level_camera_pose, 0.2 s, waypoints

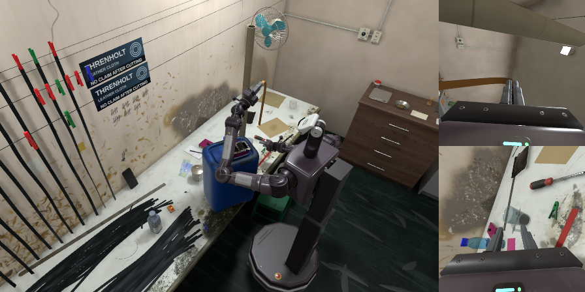R 361 1540 1638, -56 46 69, 67 74 4, 38. L 244 853 1402, 63 -48 62, -34 -88 -33, 2. Base. Camera 1706, 1 69 72, 100 -1 0
R590885659444546569567574504038 L561713601563452562466412467002 B500500500

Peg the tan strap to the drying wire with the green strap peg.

R592893663467559574579560488038 L561713601563452562466412467000
